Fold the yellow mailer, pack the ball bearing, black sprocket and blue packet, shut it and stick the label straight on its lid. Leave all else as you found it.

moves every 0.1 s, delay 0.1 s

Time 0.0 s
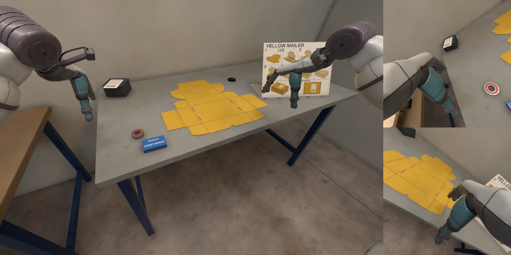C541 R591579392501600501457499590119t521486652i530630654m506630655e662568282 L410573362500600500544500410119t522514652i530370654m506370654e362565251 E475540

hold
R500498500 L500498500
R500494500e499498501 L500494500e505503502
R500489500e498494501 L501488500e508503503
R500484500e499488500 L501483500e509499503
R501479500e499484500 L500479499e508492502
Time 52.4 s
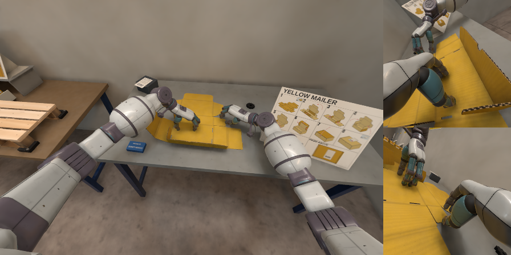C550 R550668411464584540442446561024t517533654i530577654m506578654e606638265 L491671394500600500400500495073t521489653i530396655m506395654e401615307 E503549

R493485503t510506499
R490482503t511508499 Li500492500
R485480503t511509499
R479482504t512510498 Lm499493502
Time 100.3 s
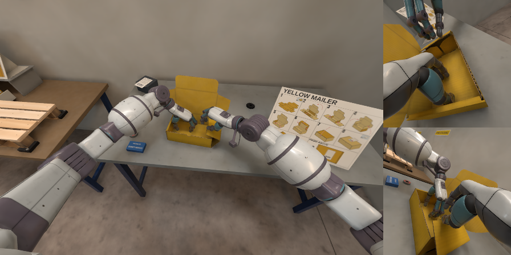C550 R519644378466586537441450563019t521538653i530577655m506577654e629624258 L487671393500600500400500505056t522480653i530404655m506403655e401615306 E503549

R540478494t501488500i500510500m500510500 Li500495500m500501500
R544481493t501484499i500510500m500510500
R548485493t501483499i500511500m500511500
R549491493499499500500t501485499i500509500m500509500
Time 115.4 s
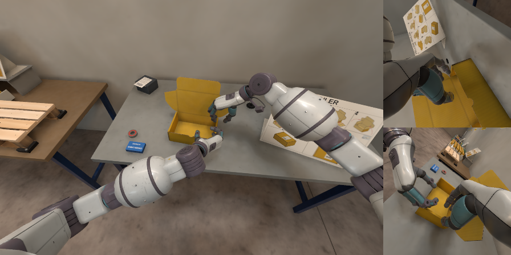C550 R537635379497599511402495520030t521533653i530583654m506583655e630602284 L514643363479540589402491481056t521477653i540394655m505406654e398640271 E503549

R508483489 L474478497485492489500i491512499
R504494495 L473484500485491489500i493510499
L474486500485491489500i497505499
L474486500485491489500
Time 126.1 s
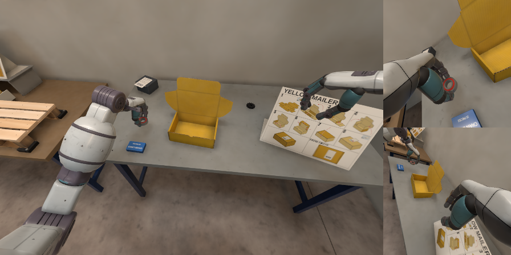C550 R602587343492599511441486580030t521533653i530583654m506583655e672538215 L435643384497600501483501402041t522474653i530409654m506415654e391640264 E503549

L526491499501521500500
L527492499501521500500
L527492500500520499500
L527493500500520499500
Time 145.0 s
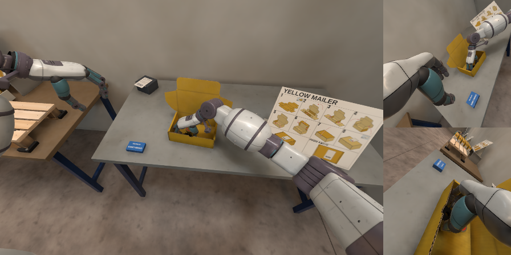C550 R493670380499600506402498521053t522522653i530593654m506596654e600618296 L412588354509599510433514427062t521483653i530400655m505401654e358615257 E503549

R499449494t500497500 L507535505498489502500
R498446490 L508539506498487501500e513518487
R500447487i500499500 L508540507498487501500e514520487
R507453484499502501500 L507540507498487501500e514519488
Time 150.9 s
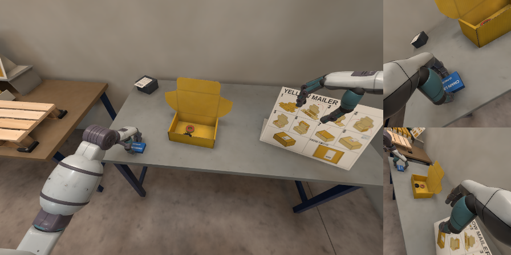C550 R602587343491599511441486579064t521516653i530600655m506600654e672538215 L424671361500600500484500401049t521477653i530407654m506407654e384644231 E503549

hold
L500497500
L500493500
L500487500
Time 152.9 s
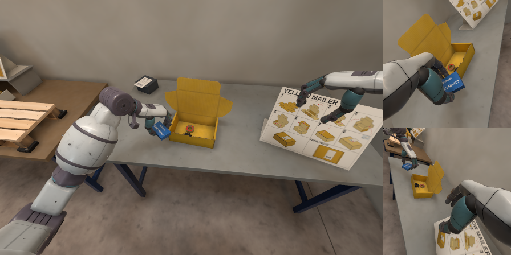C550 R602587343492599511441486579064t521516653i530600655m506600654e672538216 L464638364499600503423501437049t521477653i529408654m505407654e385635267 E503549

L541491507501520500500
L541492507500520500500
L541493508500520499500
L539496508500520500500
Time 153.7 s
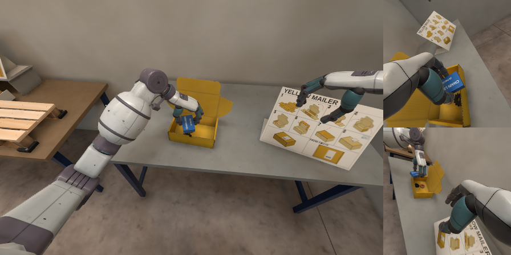C550 R602587343492599511441486579064t521516653i530600655m506600654e672538215 L496633371500600505401501489049t521477653i529408654m505407654e405628294 E503549

L533507511501520500500
L527507510501516500500
L519505508501512500500
L510502504500506500500
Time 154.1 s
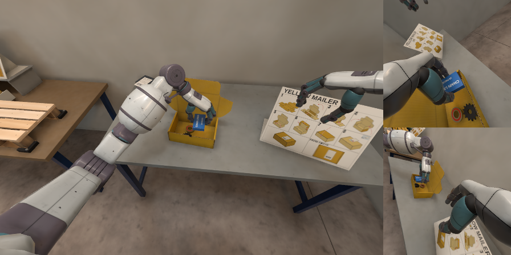C550 R602587343492599511441486579064t521516653i530600655m506600654e672538215 L509636375501600505401500516049t521477653i529408654m505407654e416624304 E503549

L503501501
hold
hold
L503510503
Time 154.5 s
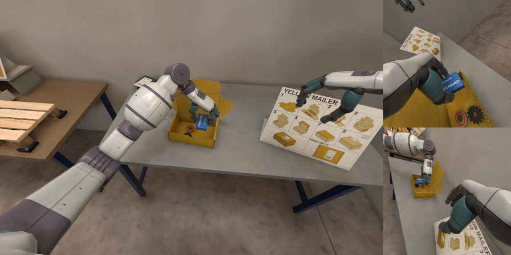C550 R602587343492599511441486579064t521516653i530600655m506600654e672538215 L512637377501600505402500522049t521477653i529408654m505407654e419622307 E503549

L506522506500499500500
L508535509t501477495i500516497
L508541510501498500500
L506546508
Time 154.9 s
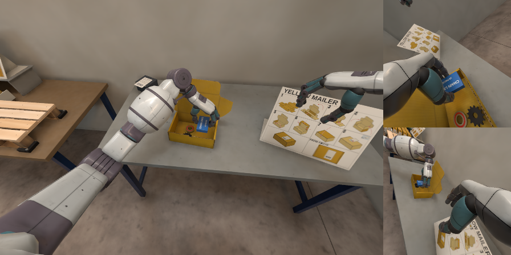C550 R602587343492599511441486579064t521516653i530600655m506600654e672538215 L514645379501600505402500521049t521477653i529408654m505407654e421624306 E503549

L504546505
L501538503
L501529501
L500520501
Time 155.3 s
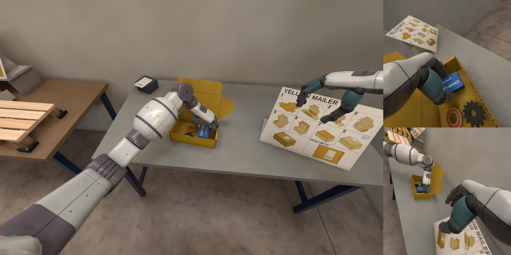C550 R602587343492599511441486579064t521516653i530600655m506600654e672538215 L516662381501600505402500520049t521477653i529408654m505408654e424628302 E503549

L500516500t501482497i500512498m501506499
L500510500t500494500i500504500m500502500
Lt500501500i500499500m499500500
Lm500499500
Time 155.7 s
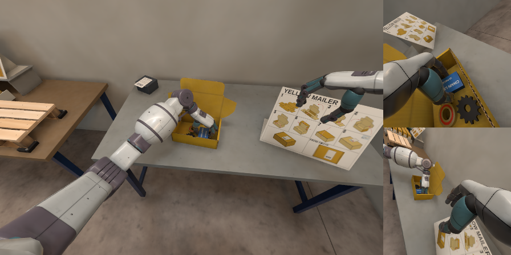C550 R602587343492599511441486579064t521516653i530600655m506600654e672538215 L516669381502600505402501520050t521478653i530407655m506407655e425630300 E503549

Li500499500
Lt500500499i500499500m500498500
Lt500502500i500497500m500496500
Lt500504500i500495500m500494499
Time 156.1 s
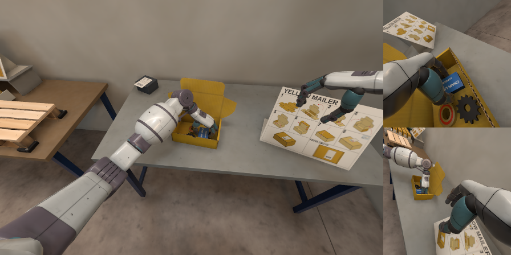C550 R602587343492599511441486579064t521516653i530600655m506600654e672538215 L516669382502600506402500520053t521480653i530406655m505406655e425630301 E503549

Li500497500
Lt500502500m500496499
Lm500497500
hold
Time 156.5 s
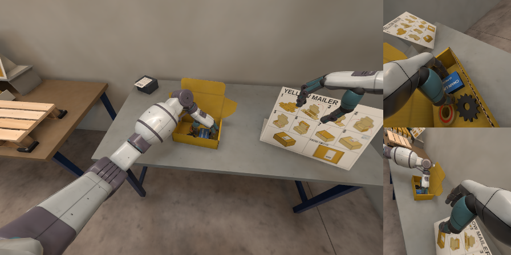C550 R602587343491599511441486579064t521516653i530600655m506600654e672538215 L516669382501600506402500520061t521483653i530402655m505401654e425630301 E503549

hold
L501488500m500499500
L500474499
L500459498
L499453494m500501500e498491508
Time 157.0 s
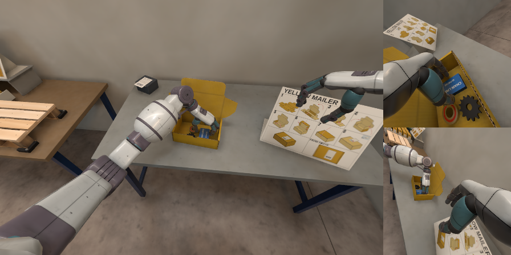C550 R602587343491599511441486579064t521516653i530600655m506600654e672538215 L516663381502600506402500520062t521484653i530402655m505400654e424629301 E503549

L498449492t500499500
L498450489
L497452485
L496452483
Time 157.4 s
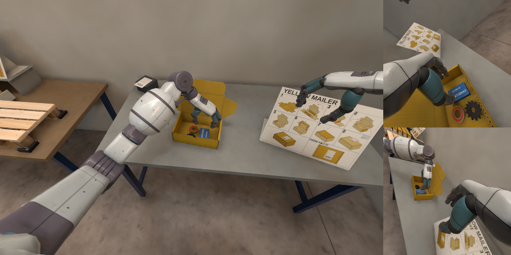C550 R602587343491599511441486579064t521516653i530600655m506600654e672538216 L515643378502600506402500520061t521483653i530402655m505401654e422625305 E503549

L496451485
L497450487
L498449489
L498450490
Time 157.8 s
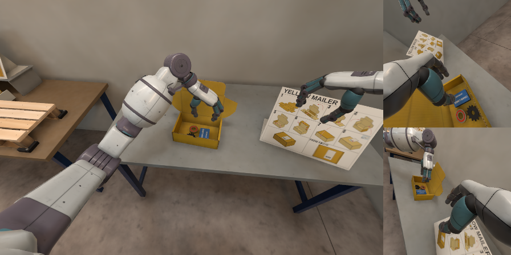C550 R602587343491599511441486579064t521516653i530600655m506600654e672538216 L514622372502600506402500520061t521483653i530402655m505401654e420621308 E503549

L498450491
L498449490e492471521
L497449490e488465522
L497451490e482460522
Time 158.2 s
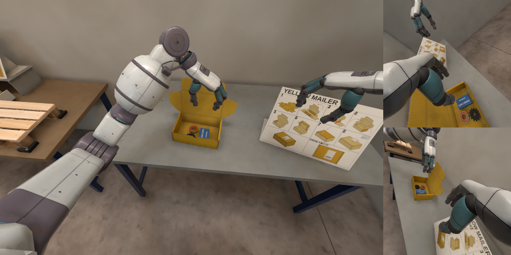C550 R602587343491599511441486579064t521516653i530600655m506600654e672538215 L513601368501600506402500520061t521483653i530402655m505401654e419612315 E503549

L498460492499500500500e488467517
L498471494
L499485497
hold
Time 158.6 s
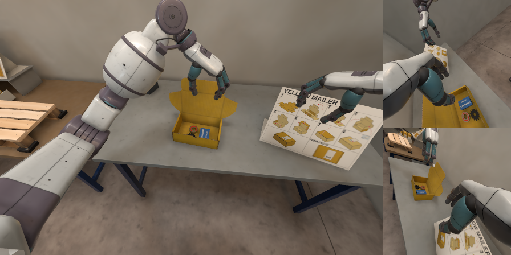C550 R602587343491599511441486579064t521516653i530600655m506600654e672538216 L512587365501600506402500520061t521483653i530402655m505401654e414600322 E503549

hold
hold
B501500499
B509500489
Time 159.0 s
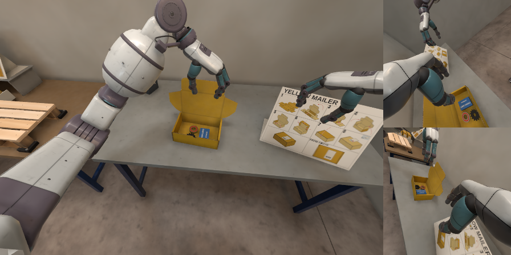C550 R602587343491599511441486579064t521516653i530600655m506600654e672538215 L512586364501600505402500520061t521483653i530402655m505401654e414599322 E503549

B523500472
B536499456
B541499451
B534499460
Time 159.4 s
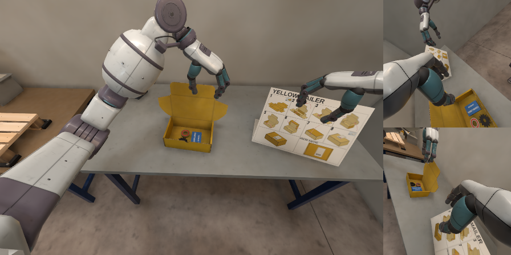C550 R602586343492599512441485579064t521516653i530600655m506600654e672538218 L512586365502600506402500520061t521483653i530402655m505401654e412599320 E503549

B519500478
hold
hold
hold
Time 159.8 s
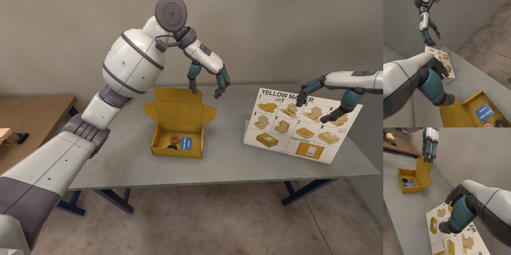C550 R602587343491599511441486579064t521516653i530600655m506600654e671538214 L512586364501600505402500520061t521483653i530402655m505401654e414599322 E503549

hold
hold
hold
hold
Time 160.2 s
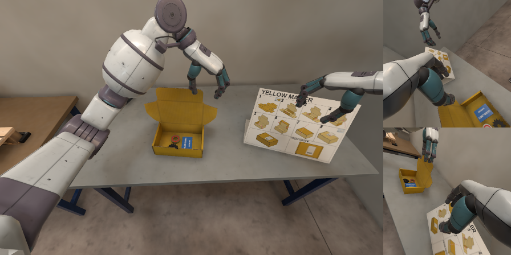C550 R602587343491599511441486580064t521516653i530600655m506600654e672538215 L512586364501600505402500520061t521483653i530402655m505401654e414599321 E503549

hold
hold
hold
R491505509498503503500t500503500i500497499m500498500 L494502501498496499500t500497500i500503500m501502501
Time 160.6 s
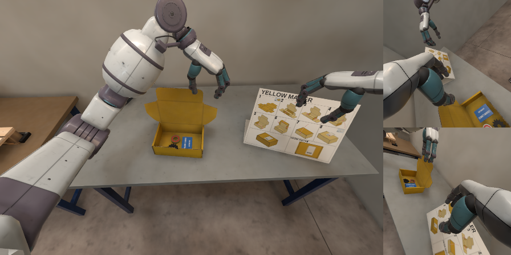C550 R602587343492599512441486579064t521516653i530600655m506600654e672538216 L512586365501600506402500520061t521483653i530402655m505401654e414599323 E503549

R481509516497506506500t500506500i500493499m500494500 L486503500496491498500t500494500i500506500m501506501
R469514522495509508500t500510500i500491500m500491500 L476504498495487496500t500491500i500509500m500509500
R462515525494512509500t500511500i500490500m500490500 L470504498494484495500t500489500i500510500m500510500
R458517528494513511500t500510500i500490500m500489500 L465505498493483495500t500490500i500505500
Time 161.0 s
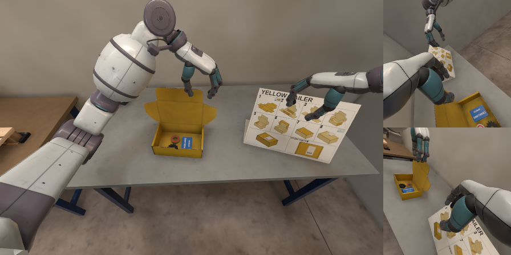C550 R593591349484598507450485585049t521523653i530592654m506593654e671550223 L505587363504600501400504506046t521476653i530410655m506408655e409602319 E503549

R459518529494513511500t500508500i500496500m500496500 L465506500493483495500t500498500i500505500m500505500
R460518529494513511500t500502500i500496500m500496500 L465506501493483495500t500498500i500504500m500505500
R460518528495513511500t500499500i500501500m500500501 L464507502493482495500i500502500m500501500
R459519528495513511500t500504499i500496500m500497500 L463508502493482496500t501489498i500506499m500503499
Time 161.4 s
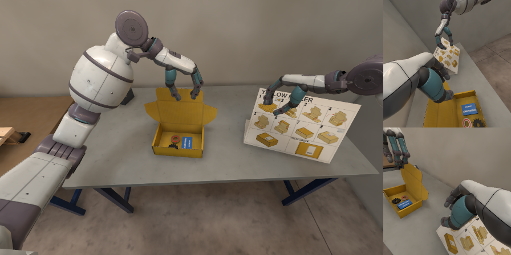C550 R576598361469595503469487594033t521531653i530584654m506585654e666572240 L492589363512599493402511481033t521470653i530416655m506416655e396607309 E503549

R459519528494513511500t500501500i500499500m500499500 L462508503493483496500t500499500i500501500m500501500
R459519528494513511500t500503500m500498500 L462508505494483495500t500497500i500503500m500502500
R459518528495513511500t501509498i500495499m500496499e473533532 L462509507494483495500t500503501i500498500m500500501e476511470
R459519528495513511500t500500501i500500501m500499500 L463510508493482495500i500498500
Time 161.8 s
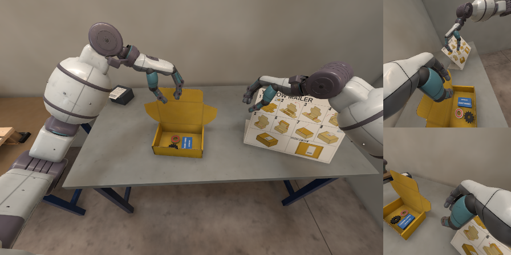C550 R558605372454589501488492599030t522533653i530583654m506583655e656588255 L477592364522597488411514456027t521465653i530419654m506417654e384611297 E503549

R461518527494513510500t500497500i500501500m500501500 L463510509493482495500
R468516522495511509500t499495501 L463511510493482496500t500501500m500500499
R476511516497508506500i500501500 L464511511494483496500
R487507508499505503500 L466511512494483495500
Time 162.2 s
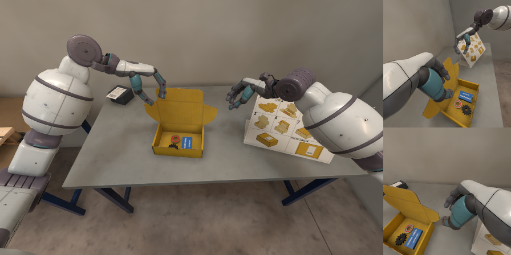C550 R543611382443582503504499600030t521533653i530583654m506583654e644601266 L462596368531594485426514434029t522467653i530417654m506417654e375614285 E503549

L467512513494483495500
L469513514494482496500
L470513516494482496500
L472514518494483495500e497507485
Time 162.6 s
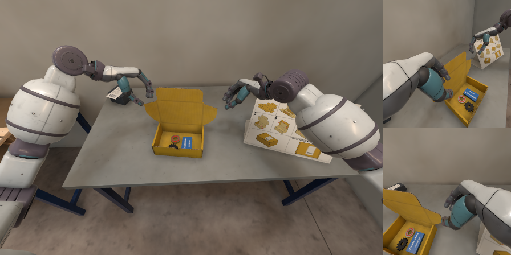C550 R541613383442581504507500600031t521532653i530583655m506583654e641604268 L449601374541590486446512417030t522467653i530417654m506417654e370616276 E503549

L473515520494483495500e500508488
L477516521494482495500
L478516522493482496500
L481516523494483496500
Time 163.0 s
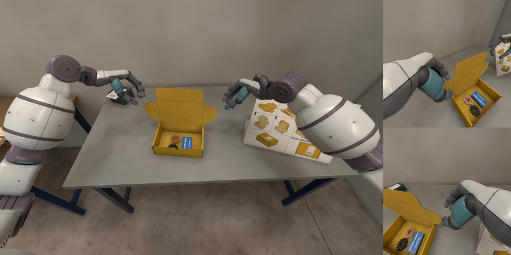C550 R541613383442581504507500600031t521532653i530583655m506583654e641604268 L439607382551585489468507405030t522467653i530417654m506417654e369619271 E503549

L483516523494483496500
L488515520495486497500
L493510515497489498500
L497505509499494499500
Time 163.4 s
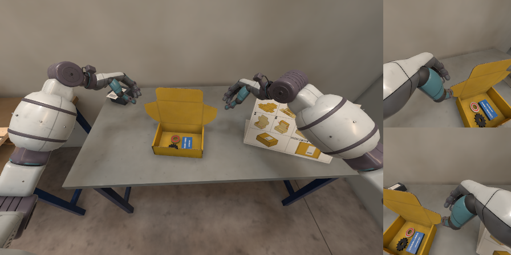C550 R541613383442581504507500600031t521532653i530583655m506583654e641604268 L432612391558581494489500401030t522467653i530417654m506417654e370621270 E503549

hold
hold
hold
R488516505 L509517501
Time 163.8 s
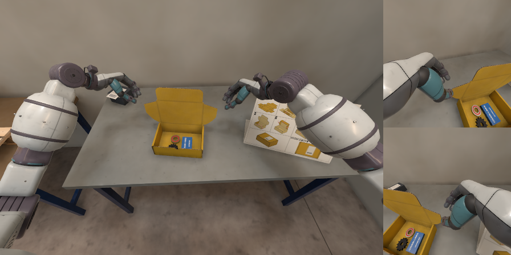C550 R541613383442581504507500600031t521532653i530583655m506583654e641604268 L432613392558581496493500400030t522467653i530417654m506417654e371622271 E503549

R475531509500501500500 L517534502500501500500
R467543509 L524545501
R470538507 L523537501
R481525502500501500500 L516523499
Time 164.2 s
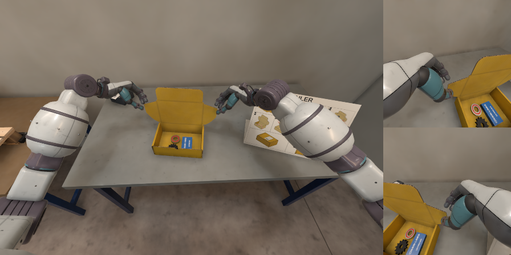C550 R532625386442581504508500600031t521532653i530583655m506583654e634610270 L439626392558581495492500400030t522467653i530417654m506417654e375626268 E503549

L507508499
hold
Rt500503500i500498500m500498500 L500501499t500498500i500501500m500501500
Rt500506500i500495500m500495500 Lt500495500i500504500m500504500
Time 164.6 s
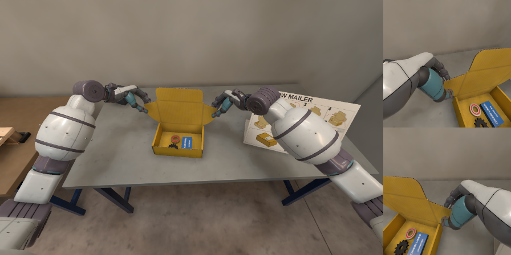C550 R528629386442581505509500600031t521532653i530583655m506583654e630614271 L442630393558581495492500400030t522467653i530417654m506417654e377629268 E503549

Ri500495500
Rt500505500i500494500m500495500 Lt500496500i500504500m500504500
R500500500t500504500i500494500m500495500 Lt500496500i500504500m500504500
Rt500504500i500494500m500495500 Lt500496500i500504500m500504500
